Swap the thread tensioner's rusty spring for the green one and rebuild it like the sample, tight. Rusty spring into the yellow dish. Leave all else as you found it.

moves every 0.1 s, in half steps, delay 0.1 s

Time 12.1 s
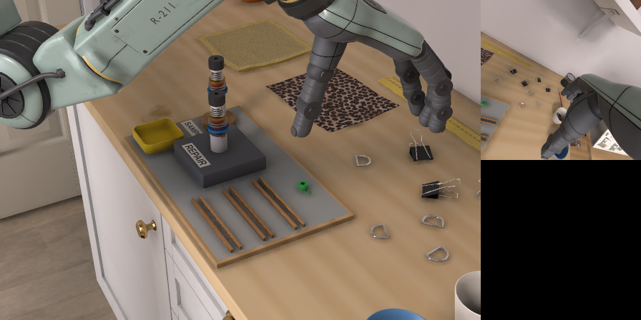C534 R533605426500600500597500524115t519487648i527625649m505626650r484626645e440598439

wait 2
Ri501500500m501500500r500488501
Ri502500500m502500500r500451492
Ri503500500m502500500r502430465
Rm502500500r503440438
Rr504471444
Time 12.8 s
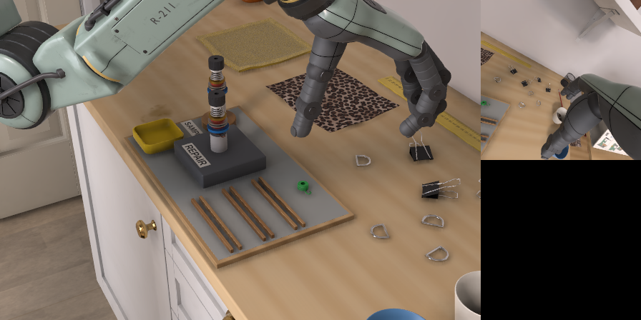C534 R533605426500600500597500524115t519487648i529625649m507626650r483577636e440598439

hold
Rr500500491
Ri500499500r500500498
R498502505500502500500t500504501i500494501m500496500
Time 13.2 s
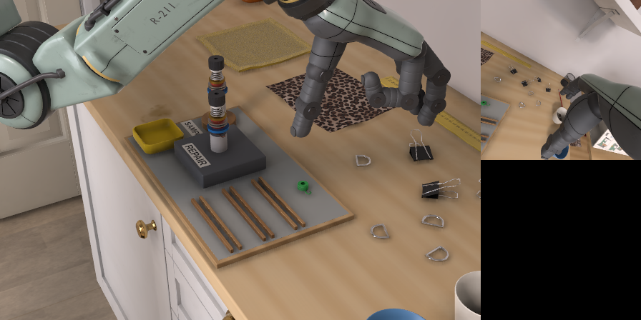C534 R533605426500600500597500524115t519487647i530625649m508626650r487548581e440598439

R492504513500504500500t500507501i500491501m500493500
R482508529500508500500t500510501i500489500m500490500
R472514548500514500500t500510500i500489500m500489500
R462522562500520500500t500510500i500490500m500489500
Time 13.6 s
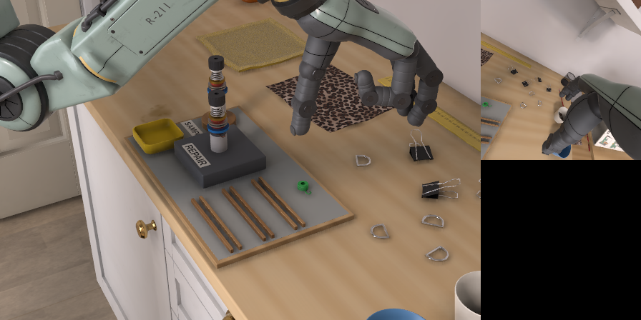C534 R531606429500600500598500520104t520494649i530615650m508619650r487548580e438600442

R454526575500524500500t500510500i501490500m500489500
R449528581500526500500t500511500i500489500m500489500
R450528583501526502500t500512500i500489500m500489500
R452528582501526502500t500511500i500489500m500489500
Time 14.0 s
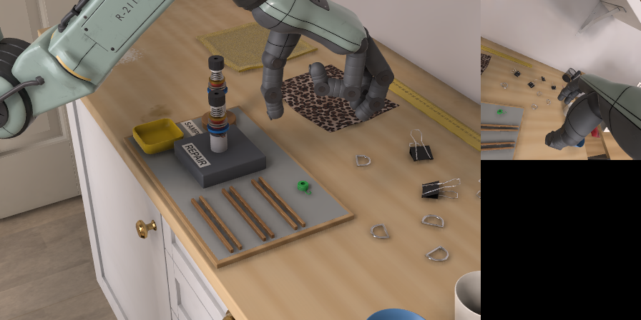C534 R522611445501600500600499502078t520507649i531602650m508605650r487548580e427609453

R452528582501526502500t500510500i500495500m500489500
R452528582500524500500t500510500i500495500m500495500
R452528582500524500500t500502500i500496500m500495500
R449530581501526502500t500502500m500497500
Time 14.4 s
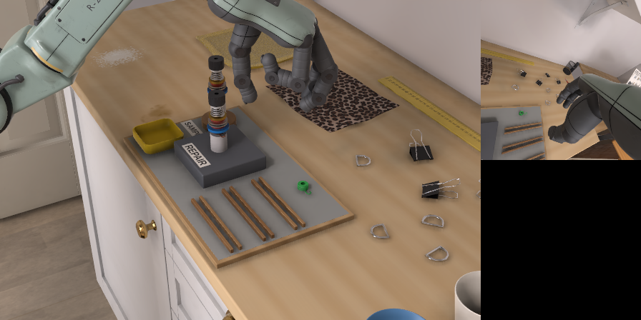C534 R511618463501600500598499482053t520520649i531592650m508592650r487548580e414616464

R449530581501526502500t500503499r500500499
R452528582501526502500t501517497i499492499m500492498r500500497
R452528582501526502500t500502500i501500500m500499500r499500500
R456526574501522502500i500501500r500500501
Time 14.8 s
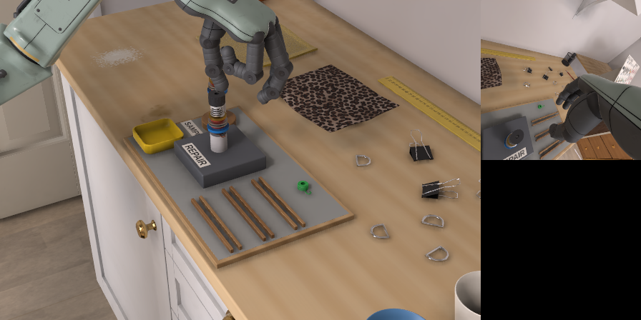C534 R499624481501600500593499462043t520526648i530587650m508588650r487548579e403619471

R462522563500520500500
R471518546501514502500
R484510527501508502500i500501500
R494504513501504502500
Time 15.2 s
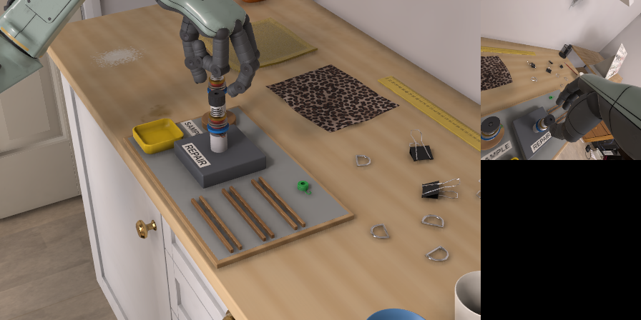C534 R490629496501600500586499448045t520524649i530588650m508588650r487548580e399620475

R498502507
R499502503
R498500501
hold
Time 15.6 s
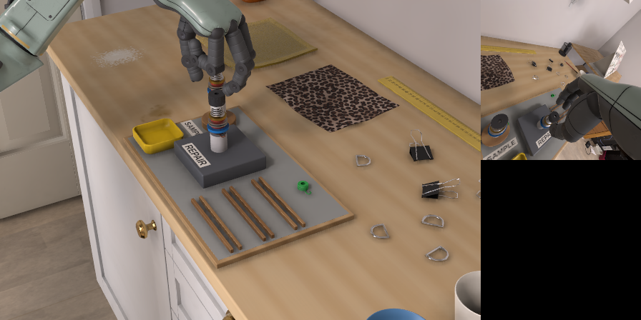C534 R489630498500600500585500447046t520524649i531589650m508588650r487548580e399620476

hold
R500502500
R500508500t500504500i500496500m500496500
R499516498t500505500i500495500m500495500
R499522498i500495500m500495500
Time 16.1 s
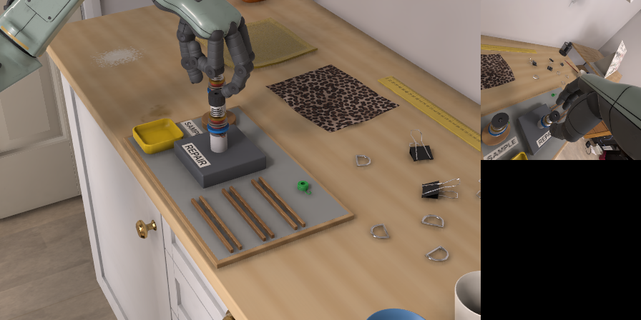C534 R489631498500600500585500447042t520526649i531587650m508586650r487548580e398620475

R499524498t500504500i500495500m500496500
R499522498t500499500i500499500m501500500
R502520499t500508499i500496499m500496499r500500498
R500512500t499500500i500499500m500499500r499500500
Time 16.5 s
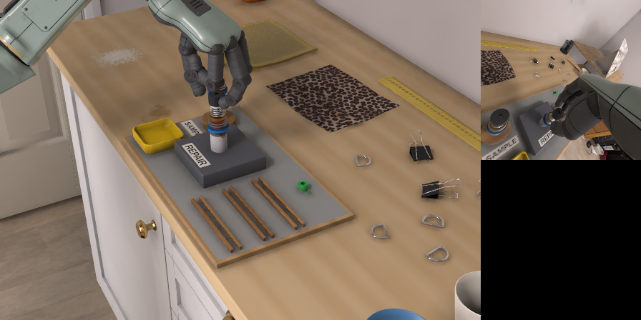C534 R489636497500600500585500447034t520529649i531582650m508582650r487548580e396621474

Rt500503500i500498500m500498500
Rt501513497i499493499m500493498r500500498
Rt500502500i500498500m500498500r501500500
Rt500502501i500496501m500496501
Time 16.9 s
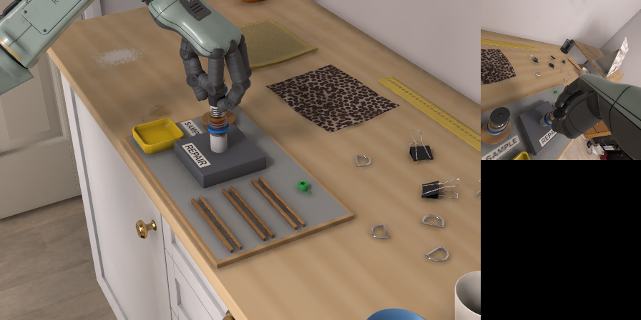C534 R489637497500600500585500447020t520538647i530577649m508577649r486548578e395621474

Rt500496501i500501500m500501501
Rt501511497i499494498m500494498r500500498
Rt502523492i499489496m499490495r500500496
Rt503527490i499486496m499487494
Rr500500496
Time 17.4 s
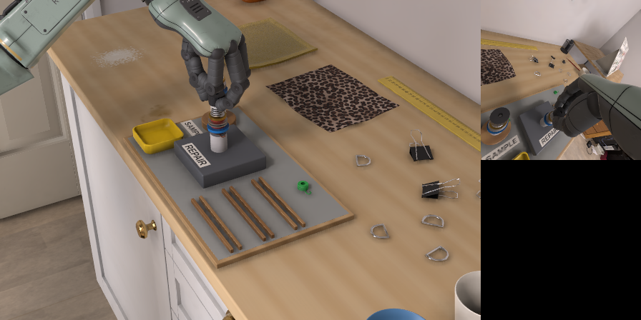C534 R489637497500600500585500447016t520541647i530576649m508575649r487548577e395621473

Rt502524491i498487496m500489496r500500497
Rt502524491i497486496m500489496r500500497
Rt502525491m500488496r500501497
Rt502525490i498485495r500501497
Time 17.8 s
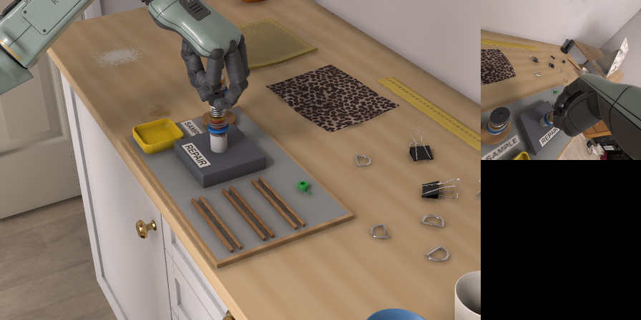C534 R489637497500600500585500447013t520542647i531575649m507573648r487548573e395621473

R502500499500496500500
R502500499500474500500r499501497
R502500499500450500500
R502500499500438500500
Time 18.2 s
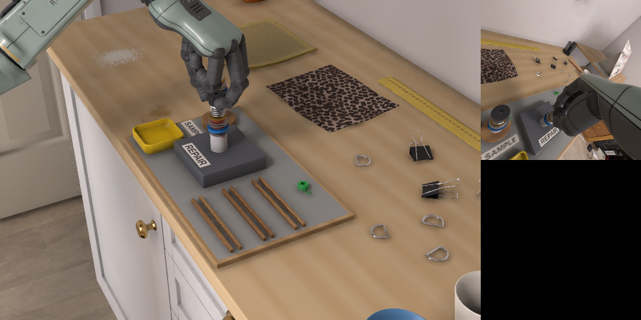C534 R489637497500600500589500454013t520541647i531574649m508573649r487549570e394621472

R502500499502436499500t503526490m500489495r500502499
R502500499502436499500
R502500499500436500500
R502500499500436500500
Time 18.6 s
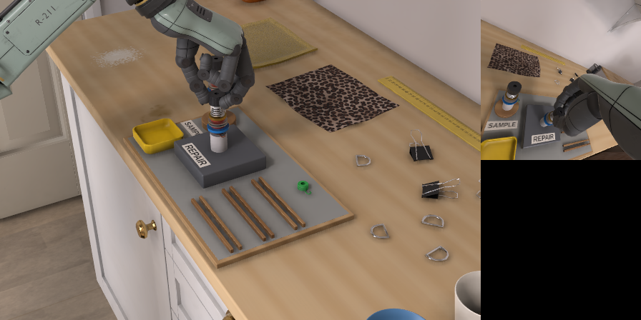C534 R489637497500600500600500501013t520541647i531574649m508573649r486552568e389622468

R503500501502438499500
R503500501502438499500
R503500501500442500500
R503500501500464500500
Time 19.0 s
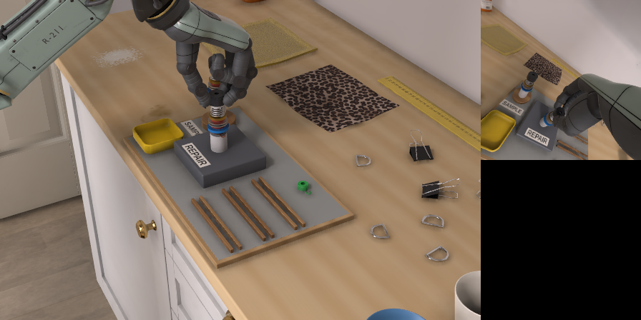C534 R489637496500600500588500548013t520541647i531573649m508573649r486552568e391622466

R501500502
R501500502501498502500
hold
hold
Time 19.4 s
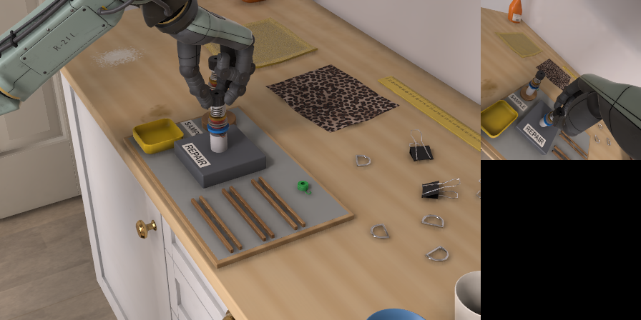C534 R490637496500600500579500562013t520541647i532573649m508573649r486552568e394621465

R504498505t502520493i497490497m500492497
R506498506t501507498i499496499m500497499
R510496511t500501500i500501500m500501500
R515496512t500501500
